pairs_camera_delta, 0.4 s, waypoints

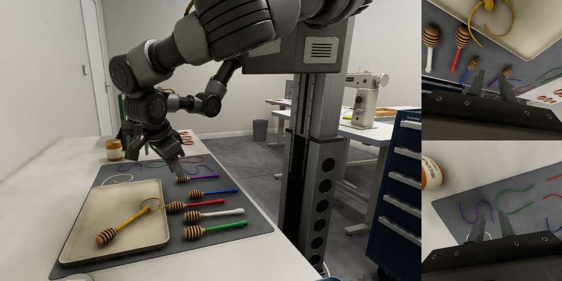R -264 43 845, 1 96 28, 97 -7 22, 30. L -95 85 623, 24 77 59, -60 -36 71, 32. Base. Camera 332, -1 -96 -28

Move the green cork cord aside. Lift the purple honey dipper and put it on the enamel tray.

R: position x=-1 y=+4 z=+1 | L: position x=+62 y=-6 z=+98 rotation rx=+1.4 ry=+18.7 rz=+4.2 | base forward=+0 left=+0 turn_left=+0.0
